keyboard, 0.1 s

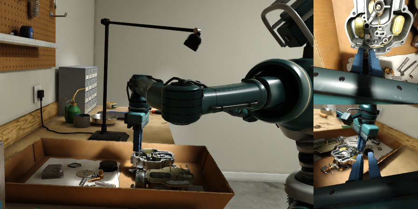R 72 190 1013, -71 21 -67, -69 -42 59, 12. L -48 286 881, 0 100 -1, -18 -1 -98, 12. Camera 368, 1 16 99, 100 -6 0

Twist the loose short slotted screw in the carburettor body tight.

L> q12
